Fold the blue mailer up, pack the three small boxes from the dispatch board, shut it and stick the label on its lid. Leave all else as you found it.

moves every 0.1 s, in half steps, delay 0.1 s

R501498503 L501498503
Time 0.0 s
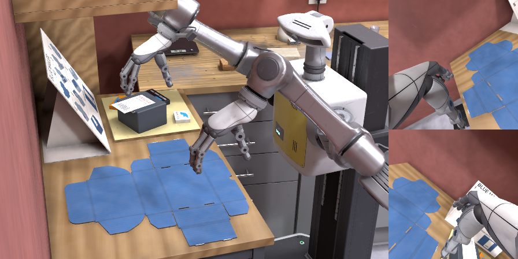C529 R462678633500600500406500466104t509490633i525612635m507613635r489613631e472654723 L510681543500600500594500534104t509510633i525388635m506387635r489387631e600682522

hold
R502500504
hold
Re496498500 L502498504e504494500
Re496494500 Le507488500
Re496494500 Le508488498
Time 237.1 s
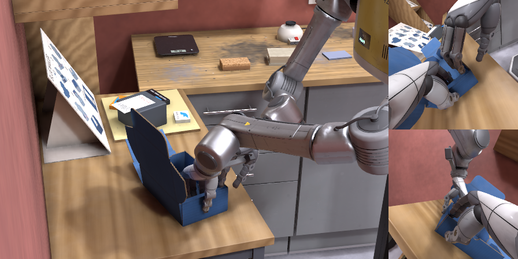C529 R516714569463588471429453447046t514520634i525583636m506582635r489582632e562703682 L500721554502600493542493410004t517459632i524438634m506439633r489440630e583645500

R496530503 Lt501487496i499506498m501500500
R498532504i499488499 Lt501488496i499505498
R499534502i499487499 Lt501489496r500500501
R497536501i499486498 Lt501489496i500504499
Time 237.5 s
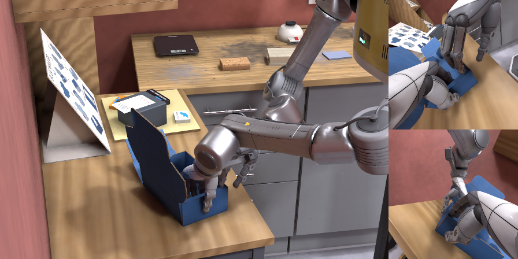C529 R516714569462588471430452448046t514520634i525585636m506582635r489582632e562703682 L500722554502600493542493410005t517459633i524438634m507438633r489440631e583645500

R496538503i499485498 Lt501490497
R496540503i499483498 Lt501490497r500499500
R496542503i499482498 Lt501491497
Ri499480497 Lt501490497i499504499
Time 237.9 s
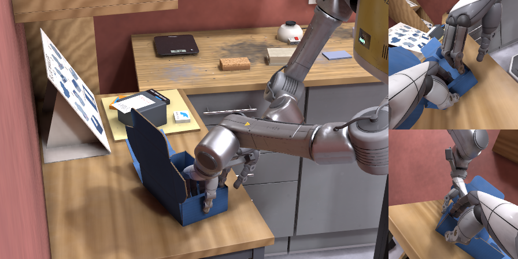C529 R517714570461587470430451448048t514520634i525587636m506582635r489582632e563704683 L500722555502600493542493410006t517460633i524437634m507438633r489439631e583645500

Ri499479497 Lt501490497i499505499r500502499
Ri499477497 Lt501490497
Ri499476496 Lt501489497r500501500
R495538502i499475496 Lt501489497
R495532502i499473496e488494493
R495522502i499472495e486492492 Lr500501500
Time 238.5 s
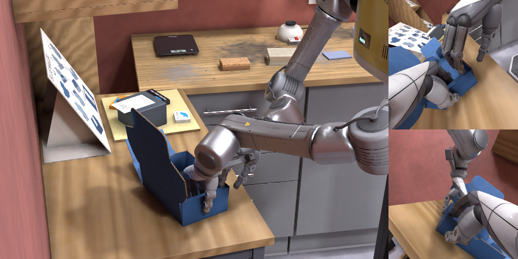C529 R516714570461587470430451448048t514520634i525587636m506582635r489582632e563704683 L500722555502600493542493410005t517460633i524438635m507438633r489440631e583645500

R495514502i498472495e487492491
R496508500i497472495e488492489
R496504503i497473494e490494490
R497502505i497475494e490494493
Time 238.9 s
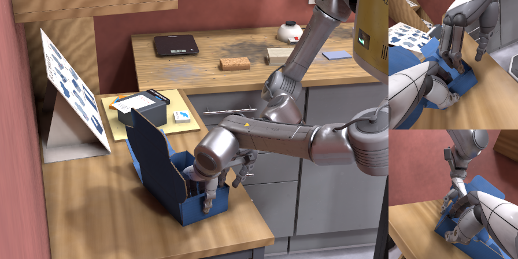C529 R515713569463589472429454447043t514520634i526579636m506582635r489582632e561702681 L500722554503600494542493410005t517459633i524437635m507438633r489441631e583645500

Re493496496
R499510506i497483495
R499516506i498486496
R501522507i498488496
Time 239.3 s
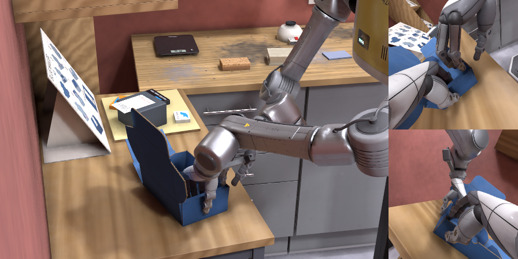C529 R515712569464589472429455446040t514520634i525572634m506582635r489582632e560702681 L500722554503600493542493410005t517459633i524437635m507438633r489440631e583645500

R501528510i498490497 Li500505498m499502500
R500532509i499490497
R498534508i499490498
R498536508i499490498
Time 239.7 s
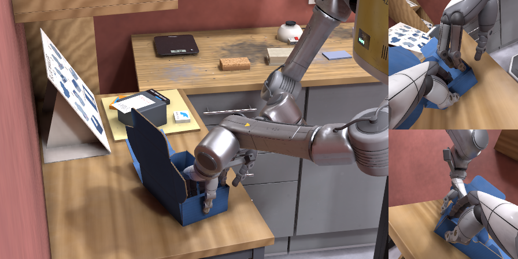C529 R516713569463588471429453447042t514520634i525577634m506582635r489582632e561703682 L500722554502600493542493410005t517459633i525437635m506438634r489440631e583645500

R498540508i499490499
R496544507507502495500i499489499
R494546506i499489499
R494550506
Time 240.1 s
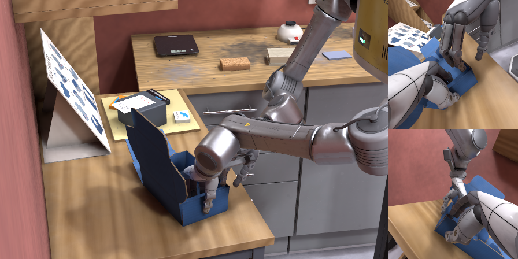C529 R516714570462587470430451448044t514521634i525581635m506582635r489582632e563703683 L500722555502600493542493410005t517459633i525437635m506438634r489440631e583646500

Ri498487499
R492548502
hold
Ri499484500
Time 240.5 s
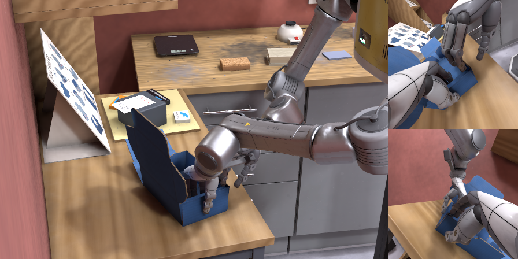C529 R517714570462587469430450448046t514520634i524583635m506582635r489582632e563704684 L500722555502600493542493410005t517459633i525437634m506438634r489440631e583646500

Ri499483500 Lt503489496r500499500
R488534501
R488520501i499483498e483490486
R488504501i499483498e479488484 Lr500502499
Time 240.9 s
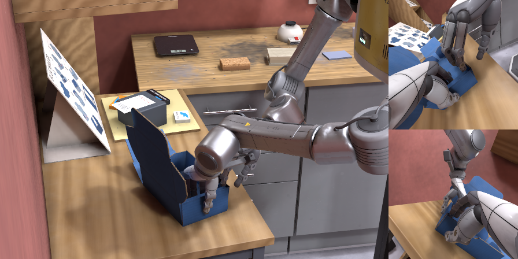C529 R517713570462587469430451448044t514520634i525580636m506582635r489582632e562703684 L500722554502600493542493410005t517459633i525437634m506438634r489439631e583646500

R492492502e481488485
R495478509i498488498
R496464516i498494498
R495448529i501510501
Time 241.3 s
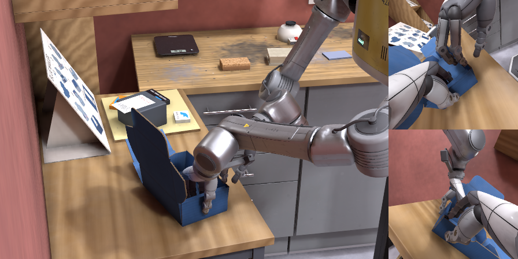C529 R515709572464590473428456446037t514520634i523567634m506582635r489582632e559702682 L500722554503600493542493410005t517459633i525437634m506438634r489440631e583645500

R491442543i501513501
R480456541503488499500i501510501 Lt503489496r500501500
R468476535504472497500i500505500e440460561
R461488529505464496500e430446571
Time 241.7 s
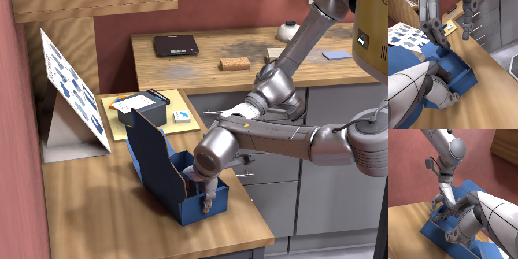C529 R511700579468590472433457439044t514520634i525580635m506582635r489582632e551697691 L500722554503600493542493410005t517459633i525437634m506438634r489440631e583645500

R460492528505464496500i500501500e432438570
R461492529504464497500
R463490530504462497500
R461490529505462496500
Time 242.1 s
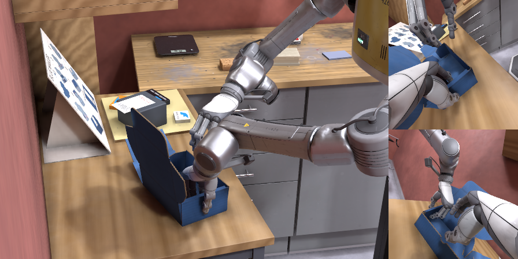C529 R503698585478592468452461421044t514520634i524581635m506582635r489582632e537683706 L500722554503600493542493410005t517459633i525437634m506438634r489440631e583645500

R460492528505462496500
R460494528503462495500
R461494526503462495500
R463494526505464496500 Lt503489496m500503498r500500501
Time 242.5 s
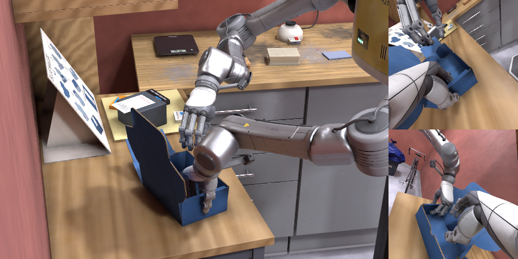C529 R495698590490594467476466409044t514520634i524581635m506582635r489582632e524660715 L500722554503600493542493410005t517459633i525437634m506438634r489440631e583645499

R464496524505464498500
R465498522505466498500
R465498522504470500500e461388475 Lt503489496m500502499r500499500
R465496522506472501500e480450473
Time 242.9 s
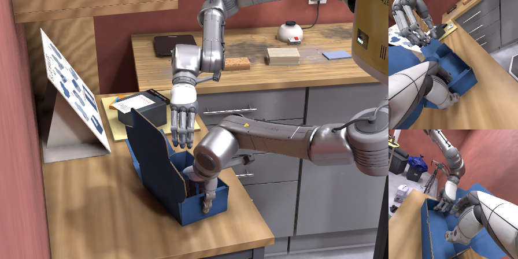C529 R487697595498595469499469405044t514520634i524581635m506582635r489582632e514634714 L500722554503600493542493410005t517459633i525437634m506438633r489440632e583645499

R471498521507468499500 Lt503489497r500500499
R472498519505462498500 Lt503490497r500502499
R470500518505462498500 Lt504489497
R469500520507462499500 Lt504489497r500502499
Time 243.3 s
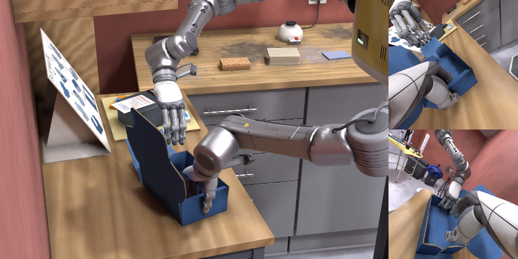C529 R481697599506596473524472407044t514520634i524581635m506581635r489582632e513637708 L500722555503600493542493410005t517459633i525437634m506438633r489440631e583645499

R469500520506464501500 Lt504489496r500501500
R475502516506470501500 Lt504489496
R485502510504484500500 Lt504489496
Lt504489496r500500499
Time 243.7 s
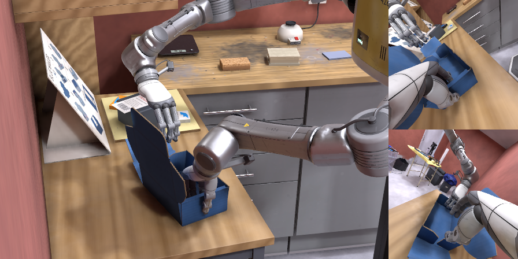C529 R475698602511597478543475413044t514520634i524581635m506581635r489582632e512638699 L500722555503600493542493410005t517459633i525437634m506438633r489440632e583645499

Lt504489496
Lt504489496
Lt504489496
Lt504489497r500501500
R504500500 Lt504489497
Lt504489496
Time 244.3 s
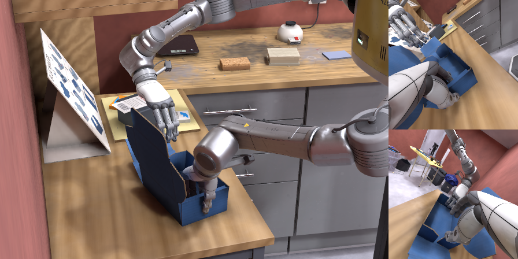C529 R476698602510597478543476413044t514520634i524581635m506581635r489582632e512638699 L500722555503600493542493410005t517459633i525437634m506438633r488440631e583645499

Lt504489496
R503498504 Lt504489496
Lt504489496
Lt504488495i499506498
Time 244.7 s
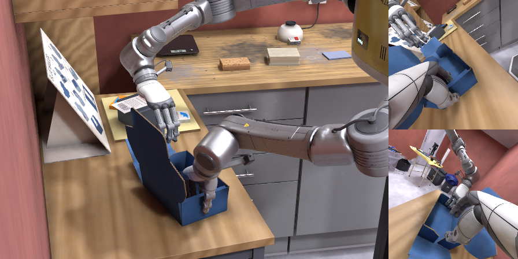C529 R476698602510597478543476413044t514520634i524581635m506581635r489582632e512638699 L500722555503600493542493410005t517459633i525437634m506438633r488440631e583645499

L504502500508500502500t505482493i498509497m500505499r500502499
L503500499519498508500t505481492i498510496m500505498
L503498495523494512500t505481493
L503498495525494513500t505481492
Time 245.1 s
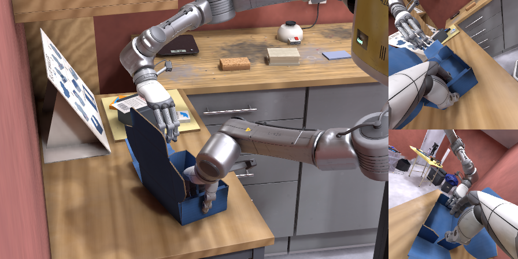C529 R476698602510597478543476413044t514520634i524581635m506581635r489582632e512638699 L499722555498600505544505410004t517458632i524437634m506438634r488440631e588648497

L505498496525496513500t505482492m500506497
L502496496524496511500t505482493i499511496
L501496498517496507500
hold
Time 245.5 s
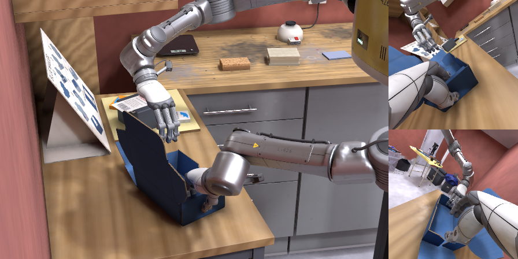C529 R476698602510597478543476413044t514520634i524581635m506581635r489582632e512638699 L499722554490597521545523414004t518456632i524435635m506438634r488440631e594654496

hold
hold
hold
L504498500t504484493i499513495
L506496501
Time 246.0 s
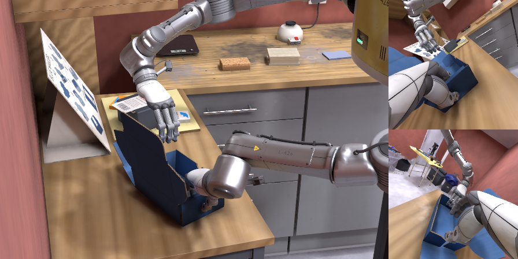C529 R476698602510597478543476413044t514520634i524581635m506581635r489582632e512638699 L499722554490597521546523414004t518456632i524435635m506438634r488440631e594654496

hold
hold
L502498501
hold
R504498502500506500500t500498500i500503500m500502500r500502500 Lt504485494m500507496r500502500
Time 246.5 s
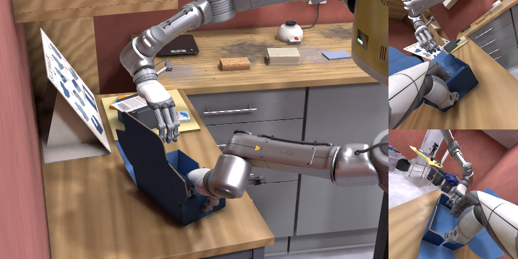C529 R476698602510597478543476413044t514520634i524581635m506581635r489582632e512638699 L500722554490597521546523414004t518457632i525436635m506438634r488439631e594654496

R510498503503518499500e501490519 L502498501497500501500
R518496505503530499500t500497500m500502500r500503500e503482540 L503498499496502500500t504486495i498512496
R521494507500534500500t499496500i500503500m500503500r500504500e505482546 L502496496496504498500
R527496505500534500500t500498500i500502500m500502500r500502500e506476544 L501496494496506498500
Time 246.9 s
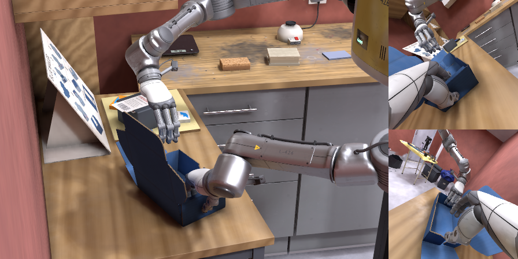C529 R478698603507597478526477406051t513517634i524584635m506584635r489585632e512635708 L500722554491598519544521413004t517457632i524436635m506438634r488439632e593653496

R529498502503536499500t499495500i500505500m500505500r500504500 L499496493495508497500t504486495
R530498498503536499500t500498500i500502500m500502500r500502500 L499498490495510497500t504486495
R530498496500536500500t499496500i500504500m500504500r500505500 L499498486496512500500t504486495
R534498496500534500500t500498500i500501500m500502500r500502500 L500500484496514500500t504486495i499511496
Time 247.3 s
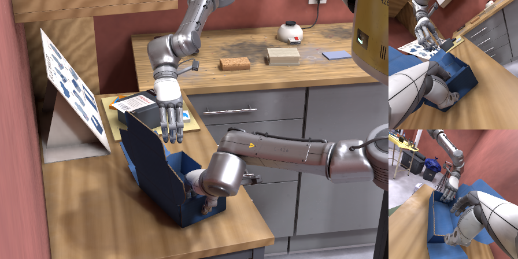C529 R483698602502598479499479402058t513514634i524588635m506588635r489589632e513625714 L499722551493598516538517409004t517457633i524436635m506438633r488440632e591652497

R541498492501532498500t499495500i500505500m500505500r500504500 L499498486495514497500
R542500489501532498500t500498500i500502500m500502500r500501500 L499496486495514497500
R538502489500534500500t499496500i500505500m500504500r500504500 L498496487494514499500
R532504488500536500500t500498500i500502500m500502500 L499498488494514499500
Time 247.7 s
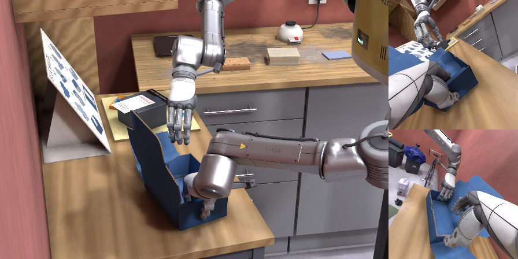C529 R490697600498598480479480404065t512510634i525592635m506592635r489592632e516636719 L499722548496599513530514406004t517457633i524436635m506438633r488440632e587651499

R529504488500536500500t499495500i500505500m500505500r500506500 L500498487496514498500
R526504487502536501500t500497500i500502500m500502500r500503500 L500498487496514498500e474490515
R523506487503536499500t499495500i500505500m500505500r500505500 L499498488494512499500
R517506489503536499500t500497500i500502500m500503500r500502500e510548469 L498498492494510499500
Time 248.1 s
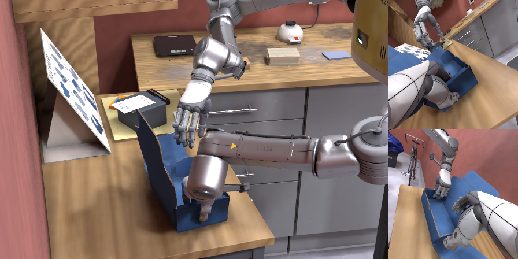C529 R496698597494598482454481413074t511506634i525596635m506596635r489597632e520652716 L498722545498599510520511403004t517458633i524436635m506438633r488440632e583649501

R515506490503536499500t499495499i500505500m500505500r500505500 L500498496494508499500
R509508491503536499500i500503500r500503500 L502498496494506499500
R506508494504536500500t499495500i500506500m500505500r500505500 L501498498494504499500
R500508496504536500500t500498500i500502500m500502500r500502500 L500500500496502500500
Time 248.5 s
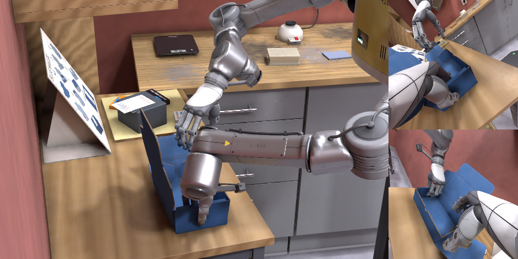C529 R498700595490599486430483431086t510500634i525602636m506602635r489603632e522661709 L498722543500600506514506401004t517458633i524436635m506438633r488440632e581648502

R496510498504536500500t499496500i500504500m500504500r500504500 L501502503496500500500t504485494r501500500
R494512499504534500500t500498500i500502500 L503502504496500500500t504485494
R492512498504534500500t499495500i500505500m500505500r500505500 Lt504485494
R492512498503536499500t499493499i500507499m500507500r500507500e503520452 L504504502t504485494
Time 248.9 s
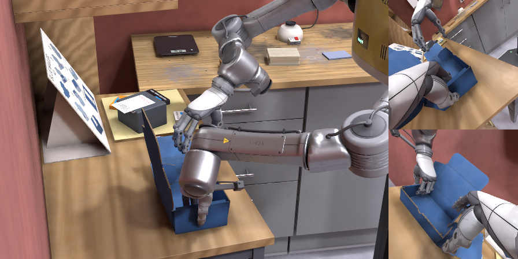C529 R497702594488599490415484450095t510495634i525607636m506607635r489607632e524667700 L498722543500600503514503401004t517458633i524437635m506439633r489440632e581648503

R492512498503536499500i500505499m500506500 Lt504485494
R490512497504536500500 Lt504485494
R490512497505536498500t500499500 Lt504485494r499501500
R493510496504530500500 Lt504485494
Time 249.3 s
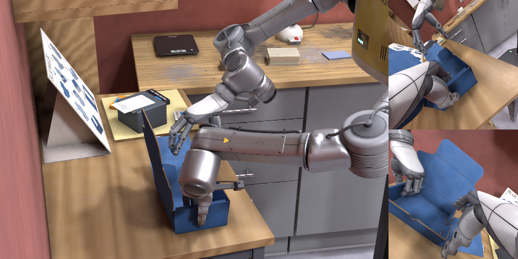C529 R495704593486599494405485472104t509490633i525612635m506612635r489613632e526671690 L498722543500600503514503401004t517458633i524437635m506439633r489440632e581648503

R498506499503516499500 Lt504485494
R501502503 Lt504485494r500499500
Lt504485495
Lt505486495i499510497m500505498r500501499
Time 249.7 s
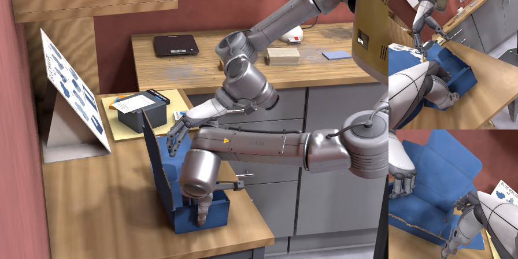C529 R494705593487599497403486481104t509490633i525612635m506612635r489613632e527673687 L498722543499600503514503401004t517458633i524437635m506439633r488440632e581648503

Lt505486495r500503499
Lt505485495
R499498502 Lt505485494i499510496r500501500
Lt505485494
Lt505485494
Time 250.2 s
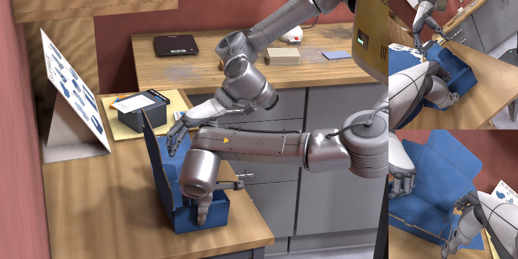C529 R494705593487599497403486481104t509490633i525612635m506612635r489613632e526672687 L498722543499600503514503401004t517458633i524437635m506439633r488441632e581648503

R501498503 Lt505485495
Lt505485495
Lt505485495r501500500
R493504501500498500500 Lt505485494
R484512500 Lt505485494
R481516501499496502500 Lt505485494
R486516501 Lt505485495r499501500
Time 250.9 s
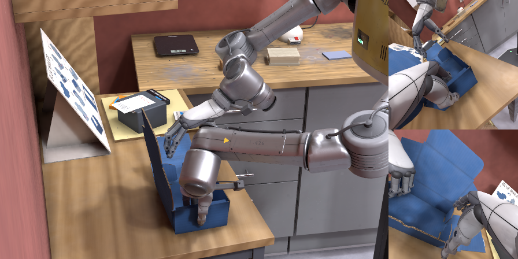C529 R491708593486599497403486480104t509490633i525612635m506612635r489613632e526672688 L498722543499600503514503401004t517458633i524437635m506439633r489440632e581648503

R493516501500498500500e497496501 Lt505485495
R497516501 Lt505485495
R500512500 Lt505485494r500499500
R504508502 Lt505485494
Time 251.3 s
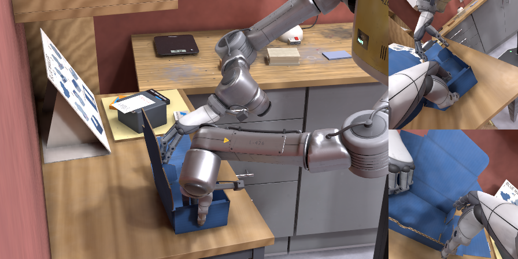C529 R490711593487599498403486479104t509490633i525612635m506612635r489613632e526672688 L498722543499600503514503401004t517458633i524437635m506439633r488440632e581648503

R503506504 Lt505485494
R501506503 Lt505485494r500502499
R502508501 Lt505485495
R502510501t500502501i500498501m500498500r500498499 Lt505485494r500503499
